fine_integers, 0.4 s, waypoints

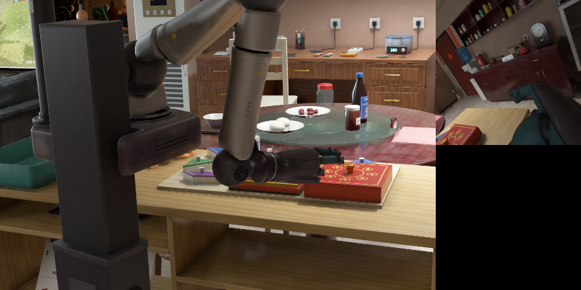R 265 -299 213, 90 23 -37, 32 -93 20, 96, tips 15 -12 123, 24 105 124, 6 106 125, -10 40 66, -21 39 59. Base. Camera -996 -1000 639, 77 58 -26, 59 -80 -5
26517,-29914,21299,-25093,-5976,-17507,9600,1505,-1229,12299,2375,10538,12434,614,10630,12534,-973,3990,6607,-2091,3937,5927,0,0,0

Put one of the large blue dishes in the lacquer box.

26526,-29872,13934,-25098,-5973,-17499,9600,1492,-1200,12307,2312,10562,12425,593,10631,12533,-976,3994,6590,-2066,3938,5920,0,-1,0
